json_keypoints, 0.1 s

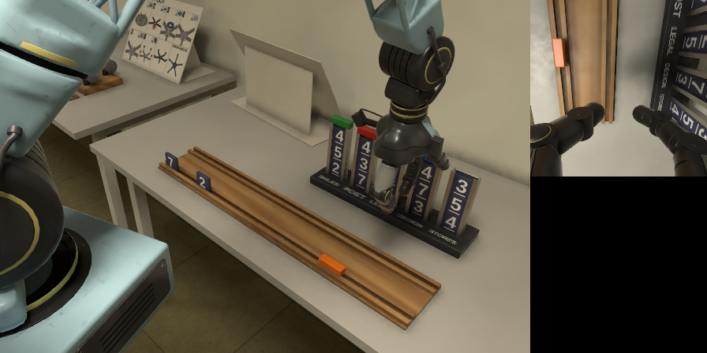R 601 -314 177, 12 -4 -99, 94 -32 12, 34, tips 0 -29 175, 30 125 157, 0 28 178, -30 123 159. Camera -118 -383 678, 74 36 -56, 43 -90 0
{"arm": {"points": [586.6, -310.1, 296.3, 575.2, -305.9, 174.0, 625.8, -323.0, 180.5], "thumb": [0.0, -29.5, 175.5], "index": [30.3, 124.7, 156.6], "middle": [0.0, 27.6, 178.0], "ring": [-30.3, 122.6, 158.9]}}

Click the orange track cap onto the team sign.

{"arm": {"points": [557.6, -281.4, 264.4, 545.6, -276.9, 142.1, 596.4, -294.0, 148.3], "thumb": [0.0, -29.6, 175.4], "index": [30.3, 124.8, 156.5], "middle": [0.0, 27.7, 178.0], "ring": [-30.3, 125.3, 156.3]}}
